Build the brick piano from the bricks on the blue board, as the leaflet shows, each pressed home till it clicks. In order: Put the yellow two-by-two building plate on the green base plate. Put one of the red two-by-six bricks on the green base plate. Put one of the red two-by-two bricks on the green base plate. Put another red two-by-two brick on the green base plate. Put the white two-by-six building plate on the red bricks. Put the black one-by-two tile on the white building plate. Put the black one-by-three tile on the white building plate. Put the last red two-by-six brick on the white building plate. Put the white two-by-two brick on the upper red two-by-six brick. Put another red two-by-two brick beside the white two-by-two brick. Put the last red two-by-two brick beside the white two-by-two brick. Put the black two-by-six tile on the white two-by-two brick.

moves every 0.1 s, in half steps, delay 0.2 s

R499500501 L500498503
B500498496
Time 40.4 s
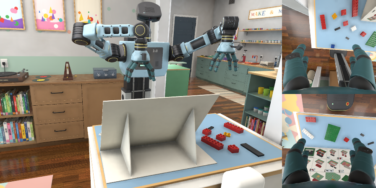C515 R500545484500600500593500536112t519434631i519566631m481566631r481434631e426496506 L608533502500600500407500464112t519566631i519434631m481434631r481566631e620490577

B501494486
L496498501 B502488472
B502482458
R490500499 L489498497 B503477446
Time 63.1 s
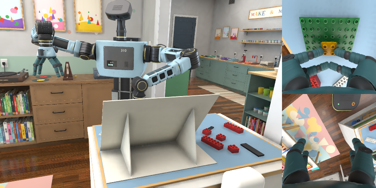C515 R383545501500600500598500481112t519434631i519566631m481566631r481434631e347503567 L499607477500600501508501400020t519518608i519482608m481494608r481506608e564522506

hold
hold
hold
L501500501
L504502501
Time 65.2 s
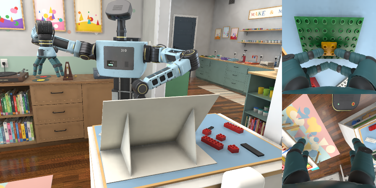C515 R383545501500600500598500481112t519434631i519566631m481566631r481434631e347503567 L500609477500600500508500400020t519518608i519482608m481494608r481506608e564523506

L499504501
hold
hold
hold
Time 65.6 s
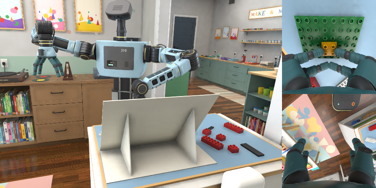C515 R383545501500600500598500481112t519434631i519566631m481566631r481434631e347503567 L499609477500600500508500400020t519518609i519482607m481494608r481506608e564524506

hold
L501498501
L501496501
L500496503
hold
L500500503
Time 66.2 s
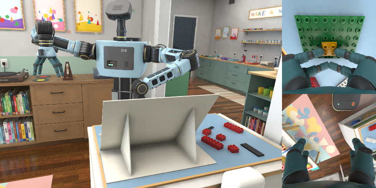C515 R383545501500600500598500481112t519434631i519566631m481566631r481434631e347503567 L500609477500600500508501400020t519518609i519482607m481494608r481506608e564524506

L500504503500502500500
L500510503
L501514501
L501518501
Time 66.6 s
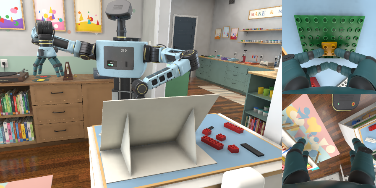C515 R383545501500600500598500481112t519434631i519566631m481566631r481434631e347503567 L499610477500600500507500400020t519518609i519482607m481494608r481506608e564524506

L501520501i500505498
L501520501500500500500
L501522501
hold
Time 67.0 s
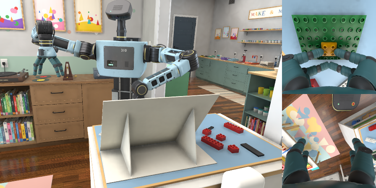C515 R383545501500600500598500481112t519434631i519566631m481566631r481434631e347503567 L499611477500600500507500400020t519518607i519481607m481494608r481506608e563524505

hold
L501516504
L501510504
L501504504
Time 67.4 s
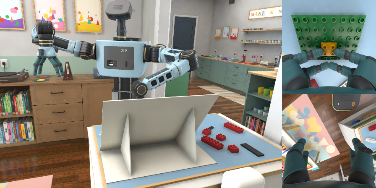C515 R383545501500600500598500481112t519434631i519566631m481566631r481434631e348503567 L499611477501600499507499400020t519518607i519481607m481494608r481506608e563524505

L501500504
hold
hold
hold
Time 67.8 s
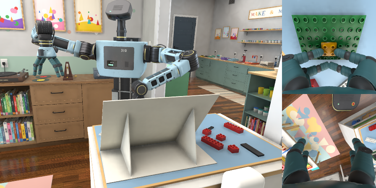C515 R383545501500600500598500481112t519434631i519566631m481566631r481434631e348503567 L499611477500600500507500400020t519518608i519482607m481494608r481506608e563524505

L501498501t500498500i500503499m500502499r500498499
L501496501t500500499i500500499m500501500r500501500
L501494501t500502500i500498500m500498500r500502500
L500490503t500505500i500496500m500496500r500504500
L500472503500498500500t500508504i500492504m500484500r500515500
L509454503500494500500t500507504i500492505m500481503r500518503
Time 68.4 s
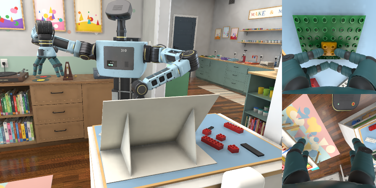C515 R383545501500600500598500481112t519434631i519566631m481566631r481434631e347503567 L499610477500600500507500400022t519519608i519481608m481493609r481508608e564524506

L538438504500482500500i500495503r500515503e537472528
L574436507500470500500m500491502e566472550
L610450510500456500500e583482572
L636470512500446500500e592498592
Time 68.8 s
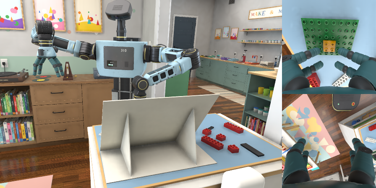C515 R383545501500600500598500481112t519434631i519566631m481566631r481434631e347503567 L503602477500600500514500401037t519527612i519473612m481476611r481525611e570520510

L650486512501438499500e585508602
L653494512501432499500
L653500512501426499500
L652502513501422499500
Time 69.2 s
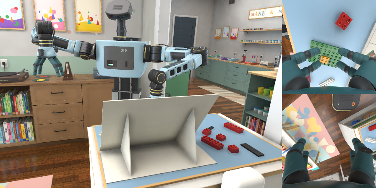C515 R383545501500600500598500481112t519434631i519566631m481566631r481434631e347503567 L526596479499600499545500411038t519527612i519473612m481473611r481527611e586520528

L654502513501418499500
L654500513501416499500
L654500513500416497500
L654500513500416497500
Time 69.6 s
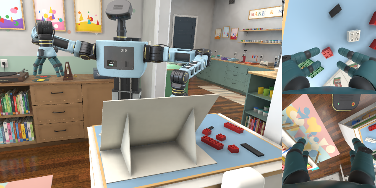C515 R383545501500600500598500481112t519434631i519566631m481566631r481434631e347503567 L553596481499600500581501441038t519527612i519473612m481473611r481527611e593524547

L654500513500418497500e506514556
L653500515501420499500e505512544
L652500513501424499500e502512530
L652500513500430497500
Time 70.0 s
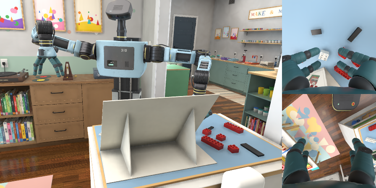C515 R383545501500600500598500481112t519434631i519566631m481566631r481434631e347503567 L580596483499600499599501488038t519527612i519473612m481473611r481527611e595526558

L650500512500436497500
L646502513500444497500
L630502512500454497500
L608506510500466497500
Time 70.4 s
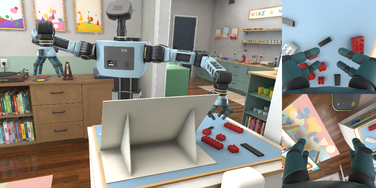C515 R384545501500600500598500481112t519434631i519566631m481566631r481434631e347503567 L606596485499600500596501530038t519527612i519473612m481473611r481527611e595526559

L575512509500480497500
L547516506
L524512504
hold
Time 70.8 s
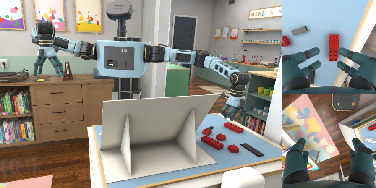C515 R384545501500600500598500481112t519434631i519566631m481566631r481434631e347503567 L624598486498600500588501547038t519527612i519473612m481473611r481527611e595525555

hold
L500498503500498497500
hold
hold
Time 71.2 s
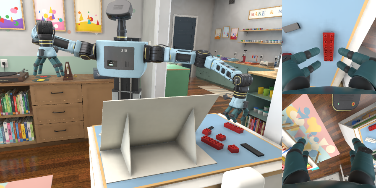C515 R384545501500600500598500481112t519434631i519566631m481566631r481434631e348503567 L626599486499600500588501547038t519527612i519473612m481473611r481527611e595525554

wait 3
L497496503
L496496501
L496496501
hold
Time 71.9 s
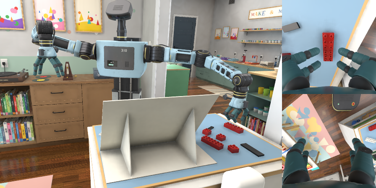C515 R384545501500600500598500481112t519434631i519566631m481566631r481434631e348503567 L626599486500600500588500548038t519527612i519473612m481473611r481527611e595525554

hold
hold
L497510503
L497524503500502500500
L497538503
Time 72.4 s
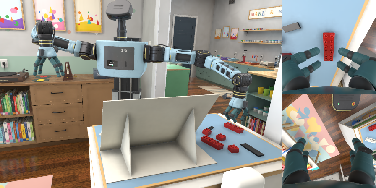C515 R384545501500600500598500481112t519434631i519566631m481566631r481434631e348503567 L626599486500600500588500548038t519527612i519473612m481473611r481527611e595525554

L497542503
L497536503
L497526503
L499514501
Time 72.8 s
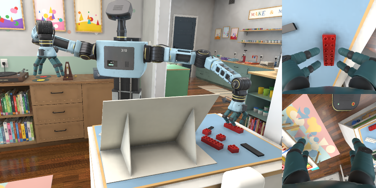C515 R384545501500600500598500481112t519434631i519566631m481566631r481434631e348503567 L625606486500600500588500547038t519527612i519473612m481473611r481527611e594525551

hold
L499500501
hold
hold
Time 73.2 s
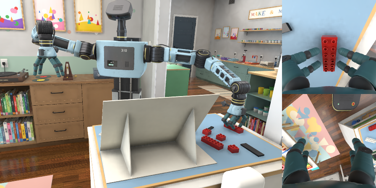C515 R384545501500600500598500481112t519434631i519566631m481566631r481434631e348503567 L625609486500600500588500547038t519527612i519473612m481473611r481527611e594525551

Lt500498498i500502498m500503498r500497498
hold
Lt500498498i500503498m500503498
Lt500497499i500503499m500503499r500497499
Lt500496499i500504499m500504499r500496499
Lt500495500i500504500m500505500r500494500
Lt500495500i500505500m500505500r500495500
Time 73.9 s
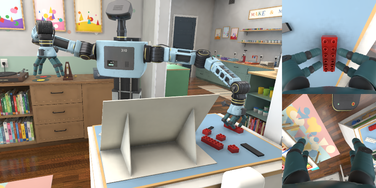C515 R384545501500600500598500481112t519434631i519566631m481566631r481434631e348503567 L625609486500600500588500547030t519523609i519477609m481477609r481523609e594525551

Lt500495500i500505500m500505500r500495500
Lt500500499i500503500m500500499r500500499
Lt500499499i500502498m500503498r500497498
Lt500496498i500505497m500506497r500494497
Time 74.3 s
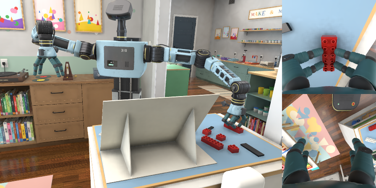C515 R383545501500600500598500481112t519434631i519566631m481566631r481434631e348503567 L625609486500600500588500547021t519519609i519482609m481481609r481518609e594525551

Li500506497
L500496503i500506497m500507497r500493497
L499492501t500495497i500507496r500492496
L499482501m500508496
L499474501i500508496m500508495r500492495
L497470503
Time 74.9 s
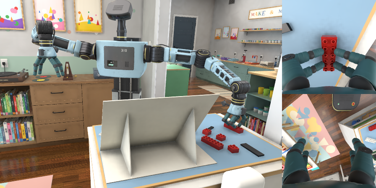C515 R384545501500600500598500481112t519434631i519566631m481566631r481434631e348503567 L625608486500600500588500547020t519518609i519482609m481482609r481518609e594525551

L499470504
L499478504
L499486501
L499494501
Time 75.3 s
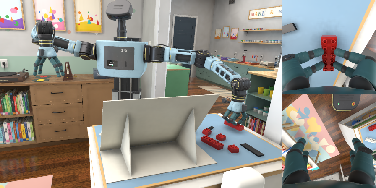C515 R384545501500600500598500481112t519434631i519566631m481566631r481434631e348503567 L625603487500600500588500547020t519518609i519482609m481482609r481518609e595525553

hold
hold
L484488502
L465480499500502500500e500508517
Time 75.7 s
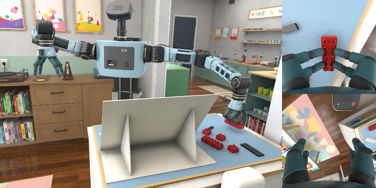C515 R384545501500600500598500481112t519434631i519566631m481566631r481434631e348503567 L625602486500600500588500547020t519518609i519482609m481482609r481518609e595525553

L431480497500504500500e503510523
L401486496499508501500e503508525
L377492495501510501500e502504518
L363494495501514501500e500504511
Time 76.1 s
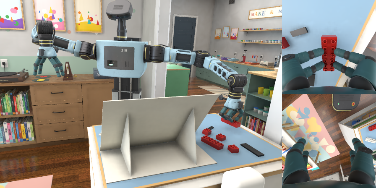C515 R384545501500600500598500481112t519434631i519566631m481566631r481434631e347503567 L615600486500600500589500545020t519518609i519482609m481482609r481518609e595526558

L354496492500516503500
L354498492500516503500
L353498494500518503500
L353498494500520503500
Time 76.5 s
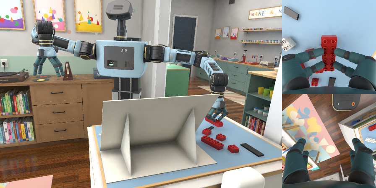C515 R384545501500600500598500481112t519434631i519566631m481566631r481434631e348503567 L591599484501600500593499538020t519518609i519482609m481482609r481518609e595526558

L353498494500520503500
L354500495500520503500
L353500494500520503500
L353498494501518501500
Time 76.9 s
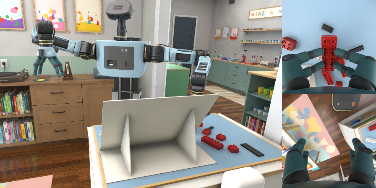C515 R383545501500600500598500481112t519434631i519566631m481566631r481434631e348503567 L565599482501600500596500526020t519518609i519482609m481482609r481518609e594524550

L354498492501518501500
Re501498499 L356500494500518503500e456482399
L358500494500516503500
L366500495500514503500
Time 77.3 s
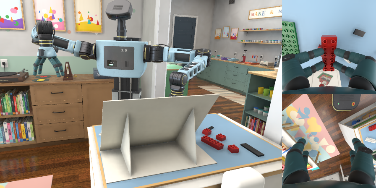C515 R383545501500600500598500481112t519434631i519566631m481566631r481434631e348503567 L540599480501600500599499515020t519518609i519482609m481482609r481518609e589522534

L381504496500510503500
L401508499500508503500
L432514498
L460516501
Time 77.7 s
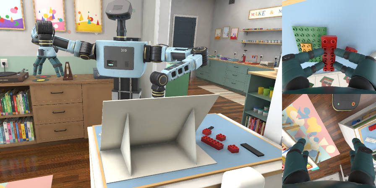C515 R383545501500600500598500481112t519434631i519566631m481566631r481434631e348502567 L518599479500600500600500509020t519518609i519482609m481482609r481518609e579520519

L482514502
L493508502
hold
hold
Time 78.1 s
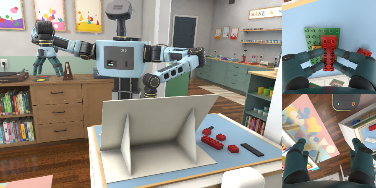C515 R383545501500600500598500481112t519434631i519566631m481566631r481434631e347503567 L513602478500600500600500508020t519518609i519482609m481482609r481518609e575521515

hold
L500500503
hold
L501504501
L500514500
L500516500
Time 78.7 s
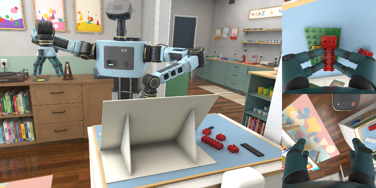C515 R383545501500600500598500481112t519434631i519566631m481566631r481434631e347503567 L513602478499600500600501508020t519518609i519482609m481482609r481518609e575521515

L497512500m500509494
L497506500
L497506500
L499506501
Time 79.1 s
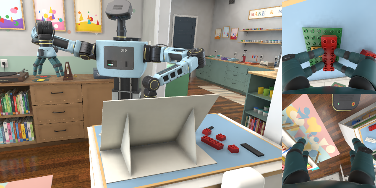C515 R383545501500600500598500481112t519434631i519566631m481566631r481434631e347503567 L512605478500600500600500508020t519518609i519482609m481482609r481518609e574522514

hold
L500504503
hold
hold
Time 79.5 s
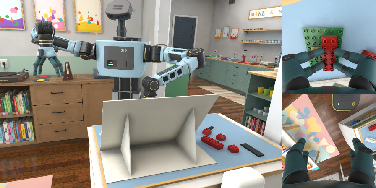C515 R383545501500600500598500481112t519434631i519566631m481566631r481434631e348502567 L512605478499600500600501508020t519518609i519482609m481482609r481518609e574522514

L501500501
L501496501
hold
hold
L501500504
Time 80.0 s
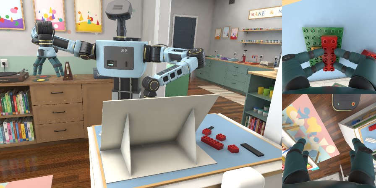C515 R383545501500600500598500481112t519434631i519566631m481566631r481434631e348503567 L512605478499600500600501508020t519518609i519482609m481482609r481518609e574522514

L501504504
L501512504
L501518501
L501520501e491500492
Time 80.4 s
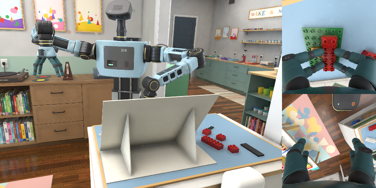C515 R383545501500600500598500481112t519434631i519566631m481566631r481434631e347503567 L512606478499600500600501508020t519518609i519482609m481482609r481518609e574522514

L501524501
L501528501i500507496m500508496
L501532501501500499500
L501532501503500491500
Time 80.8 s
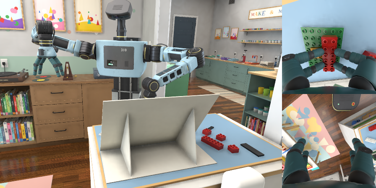C515 R383545501500600500598500481112t519434631i519566631m481566631r481434631e348502567 L512607478499600499600501508020t519518608i519482608m481482608r481518608e573521513

L501526501501500484500
L501526501503500486500
L503526500503500494500
L504524501500500514500
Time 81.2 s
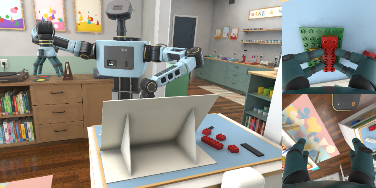C515 R383545501500600500598500481112t519434631i519566631m481566631r481434631e348502567 L512607478506600500600494508020t519519608i519483606m481483606r481519608e570521511

L504524501499500530500
L504524501498500528500
hold
L501518501501500499500
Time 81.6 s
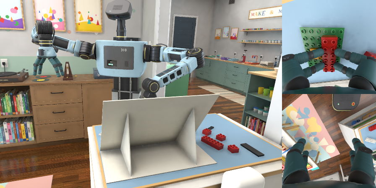C515 R383545501500600500598500481112t519434631i519566631m481566631r481434631e348502567 L512607478494600499600506507020t519518607i519481608m481481608r481518607e575522515

L499510501503500486500
L499502501
L500498500
L501496501500500497500
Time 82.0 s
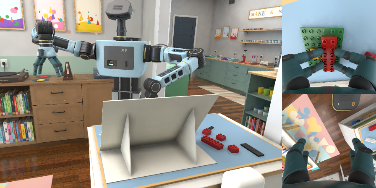C515 R383545501500600500598500481112t519434631i519566631m481566631r481434631e348502567 L512607478498600500600502507020t519518608i519482608m481482608r481518608e574522514

hold
hold
hold
hold
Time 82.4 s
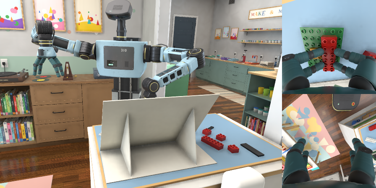C515 R383545501500600500598500481112t519434631i519566631m481566631r481434631e347502567 L512607478500600500600500507020t519518608i519482609m481482609r481518609e574522513

hold
hold
L501500501
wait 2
L501506501
L501510501
L501514501
L501518501
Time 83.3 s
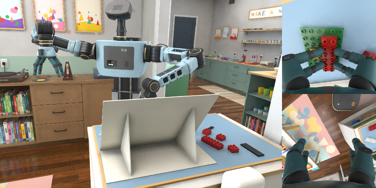C515 R383545501500600500598500481112t519434631i519566631m481566631r481434631e347502567 L513607478500600500600500507020t519518608i519482609m481482609r481518609e574522513

L501524501
L501528501501500501500
L501528501500500508500
L501528501502500516500
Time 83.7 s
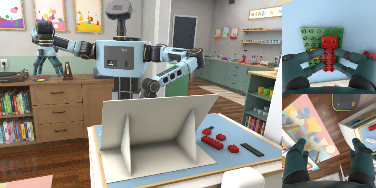C515 R383545501500600500598500481112t519434631i519566631m481566631r481434631e348502567 L512607478499600499600501507020t519518607i519482608m481482608r481518608e574522513

L501528501500500514500
L501528501500498506500
L501528501503498486500
L501528501504500470500
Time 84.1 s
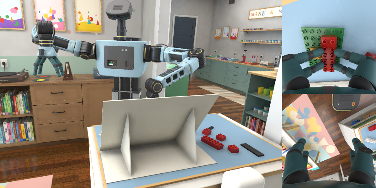C515 R383545501500600500598500481112t519434631i519566631m481566631r481434631e348502567 L513607478493600499599507507020t519517607i519481608m481481609r481517607e576523516

L501528501502500472500
L501526501
L503518503500498503500
L504510501500500514500
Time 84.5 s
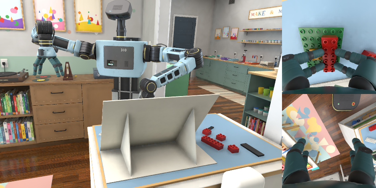C515 R383545501500600500598500481112t519434631i519566631m481566631r481434631e348502567 L512608478507600500599493507020t519519608i519483606m481483606r481519608e571522511

L504504501500500514500e519498515
L503498503
L501498501
hold
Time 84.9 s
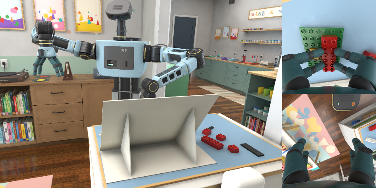C515 R383545501500600500598500481112t519434631i519566631m481566631r481434631e348502567 L512607478500600500600500507020t519518608i519482608m481482608r481518608e573522513

hold
hold
L501498504t500497499i500504498m500504498r500496498
L501494501t500500499i500500499m500500499r500500499
L501492501t500502500i500498500m500498500r500502500
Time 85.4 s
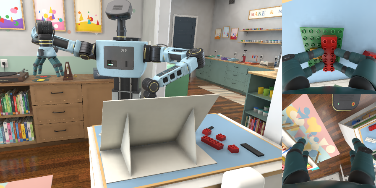C515 R383545501500600500598500481112t519434631i519566631m481566631r481434631e347502567 L513607478500600500600500507020t519518609i519482609m481482609r481518609e574522513

L501488501t500505500i500495500m500495500r500505500
L501476501t500508503i500492503m500492503r500509503
L507462501500502500500t500507503i500493503m500493503
L532452495499512501500
